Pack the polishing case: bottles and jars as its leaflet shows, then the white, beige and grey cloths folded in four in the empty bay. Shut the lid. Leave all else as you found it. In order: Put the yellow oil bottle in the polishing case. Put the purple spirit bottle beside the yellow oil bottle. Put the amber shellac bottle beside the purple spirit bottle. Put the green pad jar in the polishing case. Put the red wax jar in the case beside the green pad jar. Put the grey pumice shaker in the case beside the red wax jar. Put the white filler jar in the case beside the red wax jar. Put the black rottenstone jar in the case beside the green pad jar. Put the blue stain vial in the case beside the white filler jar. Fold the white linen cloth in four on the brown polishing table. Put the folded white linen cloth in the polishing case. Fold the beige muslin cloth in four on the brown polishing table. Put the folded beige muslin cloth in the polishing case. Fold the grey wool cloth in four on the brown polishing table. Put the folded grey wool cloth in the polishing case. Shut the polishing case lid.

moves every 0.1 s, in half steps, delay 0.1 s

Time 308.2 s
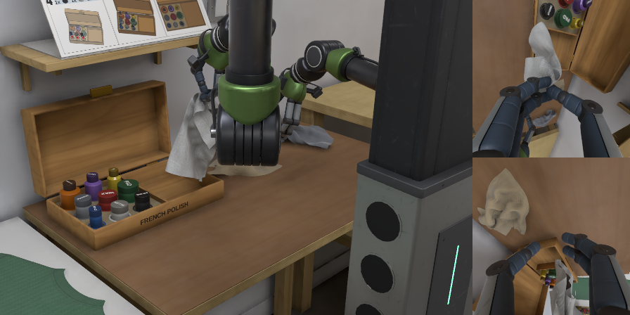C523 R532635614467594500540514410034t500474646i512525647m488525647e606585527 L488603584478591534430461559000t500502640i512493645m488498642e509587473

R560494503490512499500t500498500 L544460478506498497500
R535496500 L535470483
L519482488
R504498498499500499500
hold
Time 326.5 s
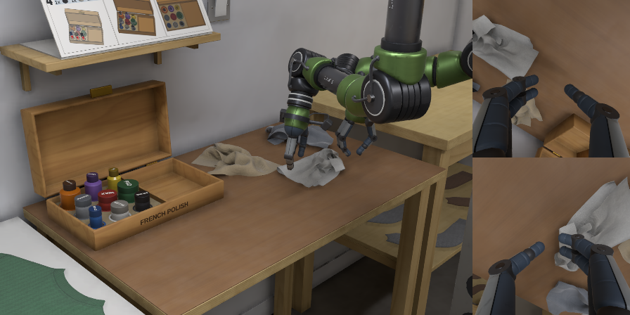C523 R586665647491600500403491480022t500480644i512520646m488520646e652586607 L541652605500597525466524409040t500529646i512472647m488472647e580587527

R469554496
R490548496
R499538499500500500500 L504498498
R501522499
hold
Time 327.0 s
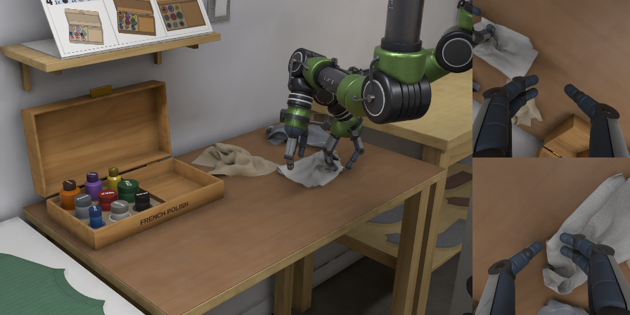C523 R580675646495600499402495480027t500477646i512522646m488521646e638583612 L541652605500597525466524409040t500529646i512472647m488472647e580587527

hold
Rt500501500
Rt500505498i500497499m500497499
R500500500t500510496i500493498m500493498
Rt500518493i500486496m500486496
R499500499t500524489i500481493m500481493
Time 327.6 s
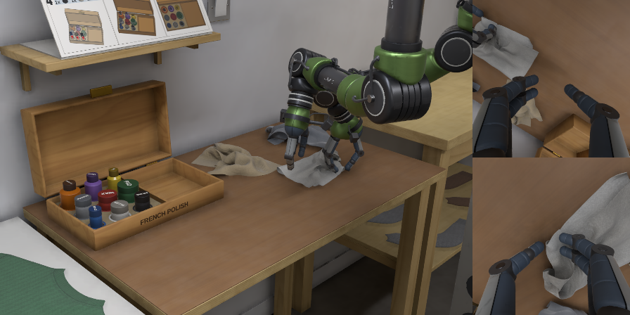C523 R580676646495600499402495480020t500482644i512519646m488519646e637583612 L541652605500597525466524409040t500529646i512472647m488472647e580587527

Rt500495502i500502501m500502501
Rt500497503i500500501m500500501
Rt500499502i500499501m500498501
Rt500508498i500493499m500493499
Ri500495499
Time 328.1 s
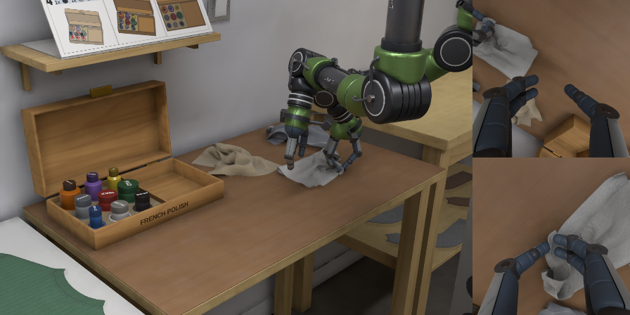C523 R579676646495600499402495480002t500491642i512510644m488510644e637583612 L541652605500597525466524409040t500529646i512472647m488472647e580587527

Rt500508497i500493498m500493498
R500498500t500506498i500495499m500494498
Rt500511495i500491497m500490496
R499500499i500491496
Rt500518490i500485493m500484493
R499500499t500519489i500484492m500483492
Rt500519488i500484492
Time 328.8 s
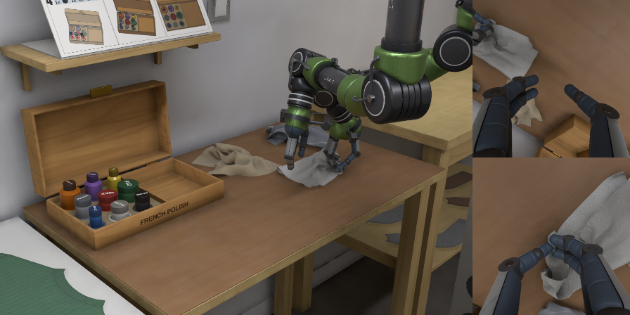C523 R579676646495600499402495480000t500496641i512506644m488507644e637583612 L541652605500597525466524409040t500529646i512472647m488472647e580587527

Rm500483491
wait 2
R506494500496500513500 L506506508499496499500
R510488501492498526500 L510514515497492497500
R517484502490498537500 L515520522494490497500
R519482504489498541500 L518524525494488497500
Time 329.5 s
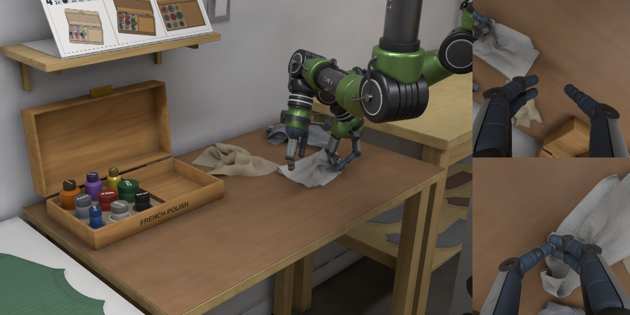C523 R579675646487599497403487480000t500496641i512505643m488506644e640584611 L542653606500597525469523408040t500529646i512472647m488472647e579587528

R516482504489500539500 L523530535491486497500
R513482504490500534500t500519489 L529536546490482496500
R511484502493500529500 L538544559486476495500
R513488504495500526500 L544550571486472495500
R511490502495500523500 L547552573486472495500
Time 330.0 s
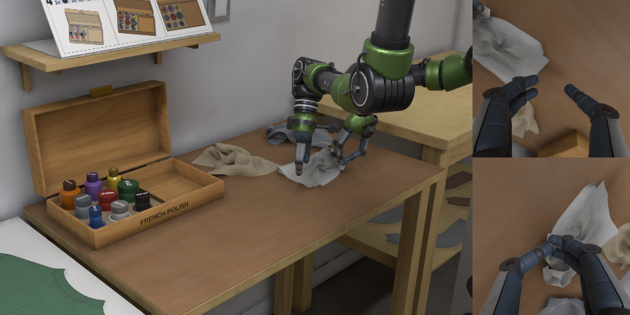C523 R582671647463592489410461481000t500496641i512504643m488506644e655587606 L548661615500599517482517403040t500529646i512472647m488472647e576587539

R509490503495500520500 L545552566486474495500
R507492501496500516500 L534550548487482496500
R506494500 L522550529489490498500
L510544512492496500500
L503534503493498499500
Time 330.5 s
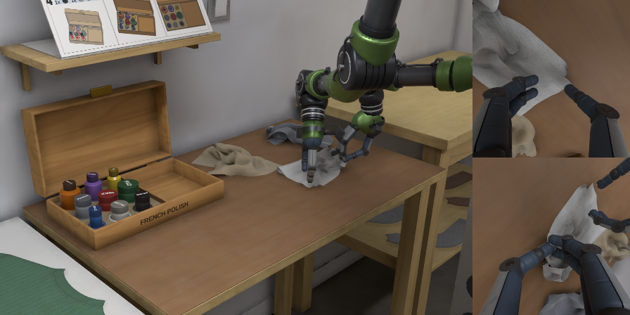C523 R583670647452587487415450482000t500496641i512504643m488506644e661587603 L555673627500600507496507400040t500529646i512472647m488472647e572582561

L501520499
hold
hold
Lm500501500
L501504499t500493499i500505499m500505499
L500504500t500487497i500510498m500510498
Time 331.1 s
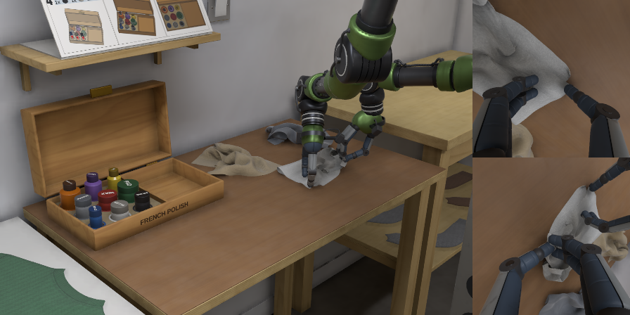C523 R583670647452587487415450482000t500496641i512504643m488506644e661587603 L555676627500600504497504400040t500529645i512472647m488472647e571579567

Lt500483495i500513497m500513497
Lt500489497
Lt500496500i500505500m500505500
Lt500501502i500501501
L501498499t500504502i500498501m500498501
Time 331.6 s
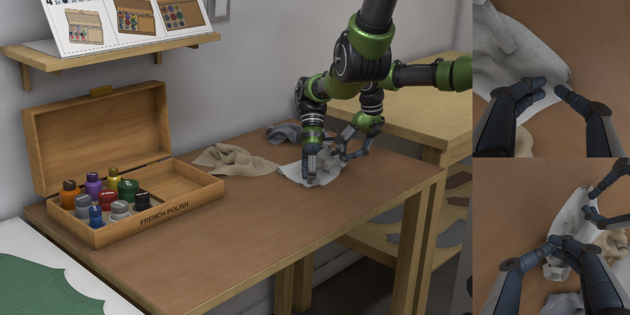C523 R583670647452587487415450482000t500496641i512504643m488506644e661587603 L555676627501600504497504400011t500513642i512485644m488485644e571579567

Lt500508502i500494501m500494501
Lt500510503i500492502m500492502
Lt500510502
Lt500509502m500496501
Lt500506502i500501500m500501500
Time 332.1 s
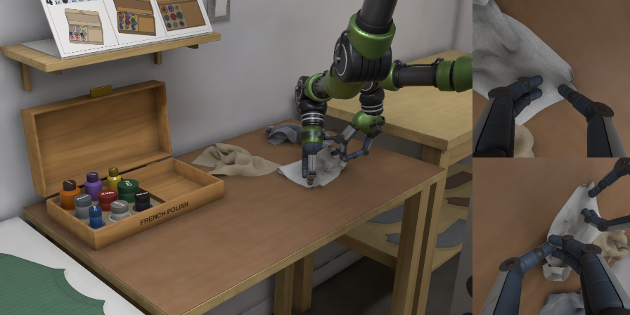C523 R583670647452587487415450482000t500496641i512504643m488506644e661587603 L555676628501600505497505400025t500520644i512478646m488478647e571579567

Lt500503502i500501500m500501500
L500504497t500496500i500505499m500505499
Lt500491498i500508498m500508498
L501504499t500491497i500508498m500509498
Lt500495499i500505499m500505499
Lt500500501i500502500
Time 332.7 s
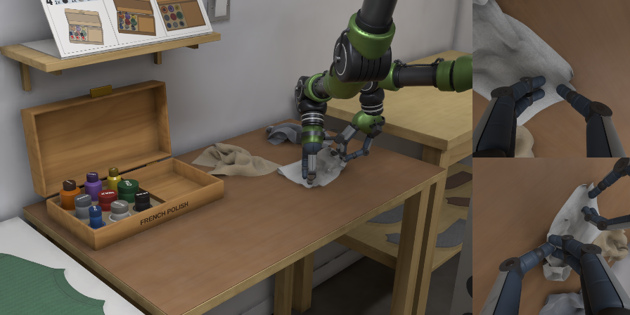C523 R583670647452587487415450482000t500496641i512504643m488506644e661587603 L555676627501600504497504400014t500515643i512484645m488484645e571579568

Li500500501m500499501
Lt500502502i500499501
L501500499t500504502i500497501m500497501
Lm500498501
L500502500t500505502
L500502500t500500501i500502500m500501500
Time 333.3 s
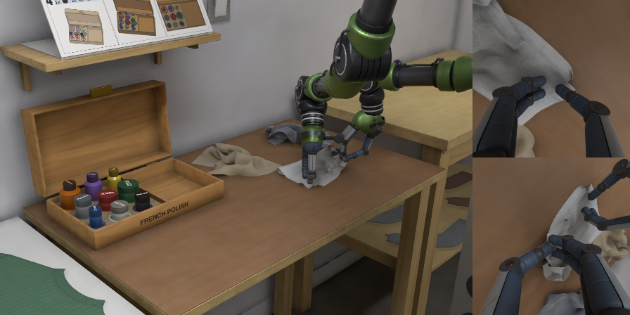C523 R583670647452587487415450482000t500496641i512504643m488506644e661587603 L555676628501600505497505400014t500515644i512484646m488484646e571579568

Lt500493498i500507498m500507498
Lt500485493i500513495m500513495
L500502500t500485493i500512495m500513495
Lt500493497i500507498m500507498
Lt500512506i500492504m500491504
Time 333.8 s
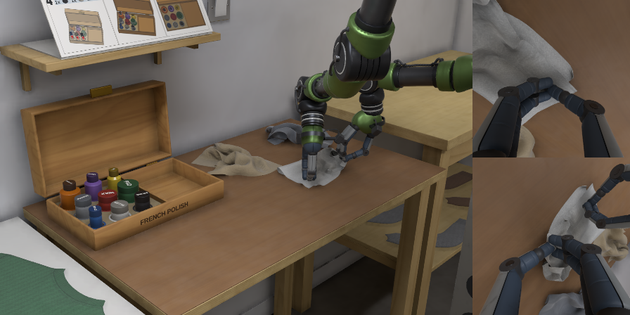C523 R583670647452587487415450482000t500496641i512504643m488506644e661587603 L555676628501600505497505400000t500503639i512494642m488495643e571579568

Li500491504m500491504
Lt500507504i500495502m500496502
Lt500499500i500501500m500502500
Lt500494498i500506498m500506498
L501500499t500493497i500507498m500507498
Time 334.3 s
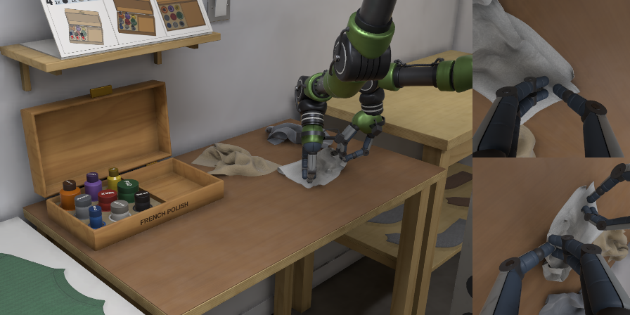C523 R583670647452587487415450482000t500496641i512504643m488506644e661587602 L555676628501600505497505400004t500510644i512489645m488490645e571579568

Lt500488494i500510496m500510496
L501498501t500488494i500510496m500510496
Lt500484491i500514494m500514493
Lt500483490i500515493m500515492
L500500500t500506505i500498503m500498503
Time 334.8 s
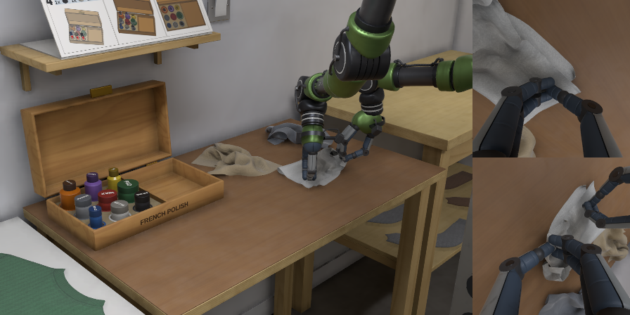C523 R583670647452587487415450482000t500496641i512504643m488506644e661587602 L555676629501600505497505400000t500501640i512497643m488497643e571579569

Lt500506506i500498504
Lt500504505i500499503m500499503
Lt500500502i500502501m500502501
Lt500498502i500504501m500503501
Lt500497501i500504500m500504500
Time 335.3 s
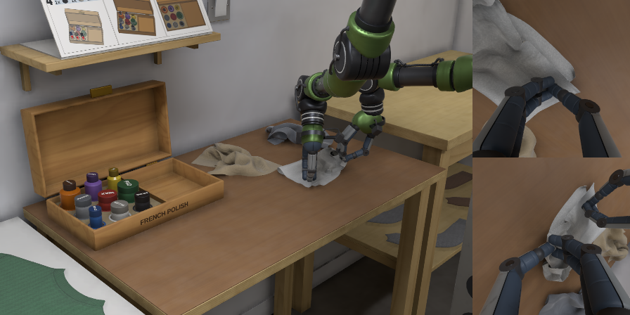C523 R583670647452587487415450482000t500496641i512504643m488506644e661587603 L555676629501600505497505400000t500504645i512496647m488496646e571579569

Lt500490495i500509496m500509496
Lt500478487i500519490m500519490
Lt500472480i500525485m500525485
hold
L501502496t500476483m500522487
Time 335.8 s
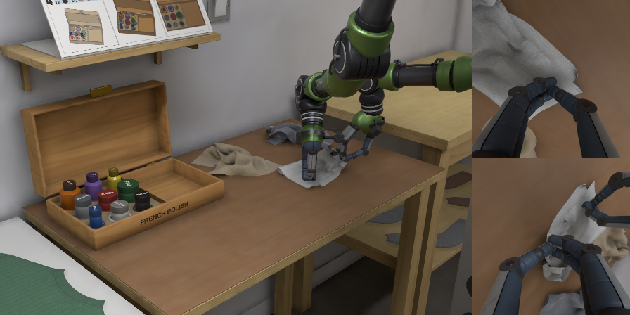C523 R583670647452587487415450482000t500496641i512504643m488506644e661587603 L555676629501600505497505400000t500498643i512501645m488501645e571579569

Li500519488
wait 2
L501492499t500479485i500518489m500518489
L500486497t500487492i500510494m500510494
L498484496503500500500t500507500i500493500m500493500
L498488493506500500500t500509503i500492502m500492502
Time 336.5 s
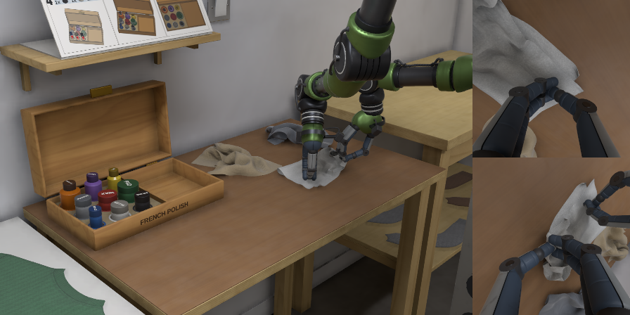C523 R583670647452587487415450482000t500496641i512504643m488506644e661587602 L555675629501600505497505400000t500499642i512501645m488501645e571579569

L498492490t500517503i500485502m500485502
L498496490504500501500t500511504i500491502m500491502
L498498490t500519504i500484502m500484502
L498498490t500505501i500495500m500495500
L497498492t500510500i500489500m500489500
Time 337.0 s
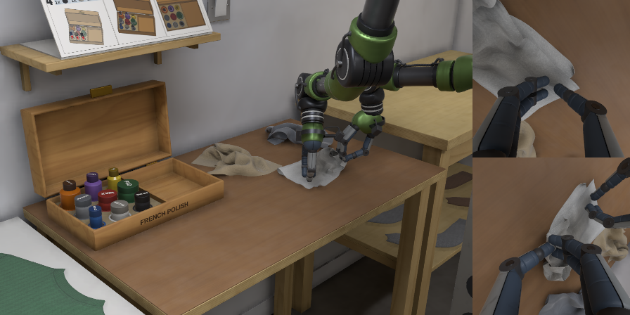C523 R583670647452587487415450482000t500496641i512504643m488506644e661587602 L555674627500600507497507400011t500515645i512487647m488487647e571581564

L497498492t500503500i500496500m500496500
L498500490t500511500i500489500m500489500
L498500490t500504500i500496500m500496500
L498500490t500508500i500492500m500492500
L498498490
